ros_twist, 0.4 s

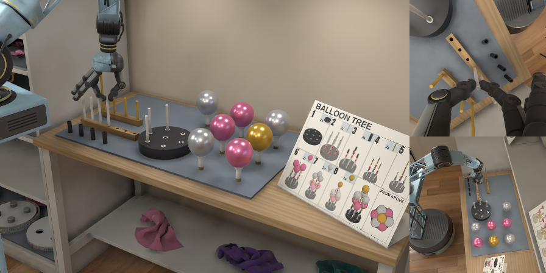R 646 258 160, -8 6 -100, -87 49 10, 3, tips 0 -15 175, 30 117 163, 0 12 177, -30 117 163. Camera -535 -1323 910, 67 61 -43, 68 -74 0

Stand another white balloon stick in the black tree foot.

twist: {linear: {x: 0.001, y: -0.084, z: 0.161}, angular: {x: 0.00, y: 0.00, z: 0.00}}
gripper: {position: 0.000}
thumb: {thumb_x: 0.000, thumb_y: 0.000, thumb_z: 0.000}
index: {index_x: 0.000, index_y: -0.015, index_z: 0.010}
middle: {middle_x: 0.000, middle_y: 0.000, middle_z: 0.000}
ring: {ring_x: 0.000, ring_y: -0.015, ring_z: 0.010}
